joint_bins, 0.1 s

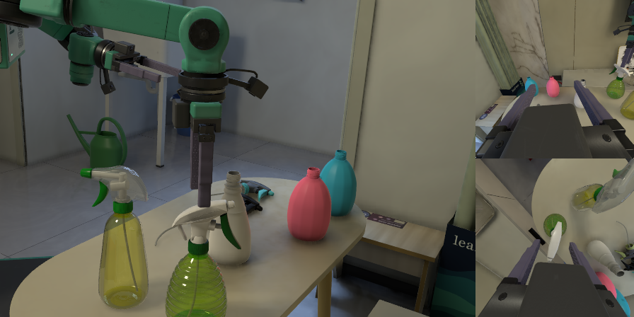R joints 104 67 -116 58 101 -82 168, 453 -560 240, 1 0 -100, -1 100 0, 60. L joints 55 41 -97 127 -32 -53 91, 449 -79 329, 80 -58 -17, -59 -81 -1, 80. Torso joints 563. Camera 325 -1291 533, 23 92 -31, 97 -22 6

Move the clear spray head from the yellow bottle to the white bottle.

133 135 130 139 123 124 112 202 128 128 128 128 128 128 128 255 128
